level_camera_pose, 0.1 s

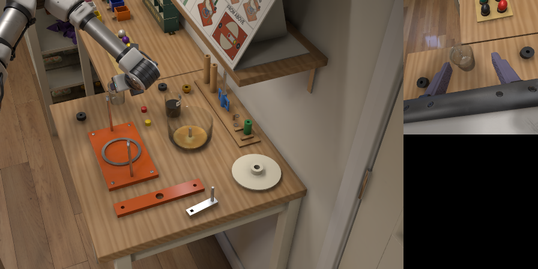R -217 933 1263, -35 64 68, 89 -1 46, 72. Base. Camera 1028, 1 67 74, 100 -2 0
R446733566465564568589499546072 B500500500

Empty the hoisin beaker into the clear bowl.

R451728569479564574596499528072
